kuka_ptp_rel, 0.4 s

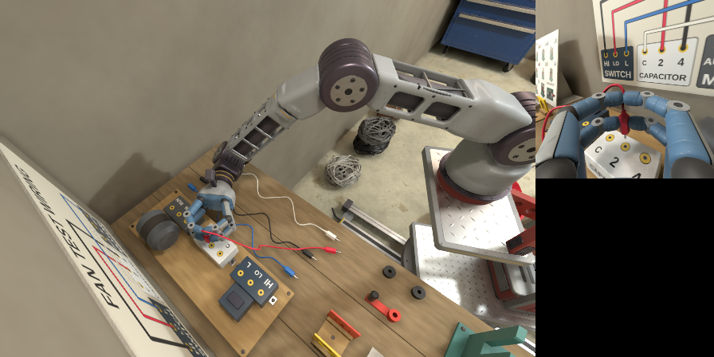R joints -9 66 72 95 90 -48, 936 362 112, -10 99 5, 99 10 -2, 0, tips 18 -8 131, 18 5 131, -18 12 130, -18 -14 130. Torso joints 395. Base. Camera 711 554 655, 18 -57 -80, -97 -24 -5

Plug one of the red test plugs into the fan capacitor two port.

PTP_REL {A1 0.01, A2 1.42, A3 -0.79, A4 0.00, A5 0.06, A6 -0.62}
